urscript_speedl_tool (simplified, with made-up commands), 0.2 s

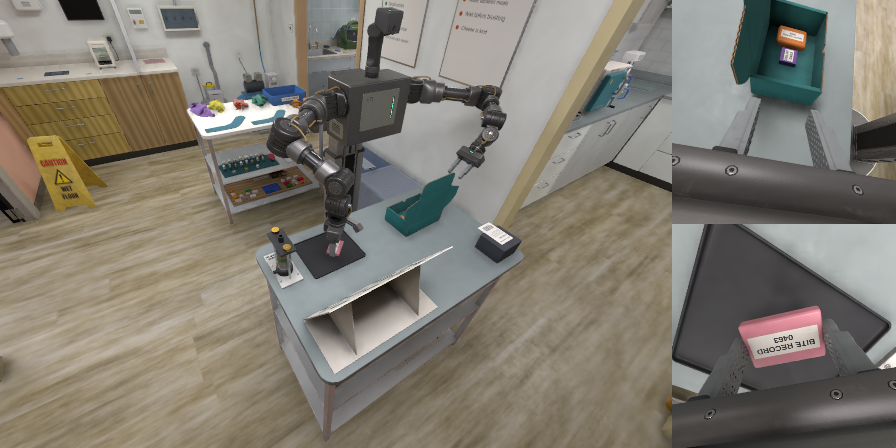R 30 777 755, 0 100 0, -26 0 -97, 74. L 573 646 1111, -61 67 -42, -56 0 83, 48. Base. Camera 1659, 3 66 75, 100 -4 0

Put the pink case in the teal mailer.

right: speedl(in_tool([0.046, -0.056, -0.158, 0.01, 0.00, -0.02]), a=5)
right: rq_move(97)
left: speedl(in_tool([0.000, 0.000, 0.000, 0.00, 0.00, 0.00]), a=5)
left: rq_move(145)
set_base([0.000, 0.000, 0.00])
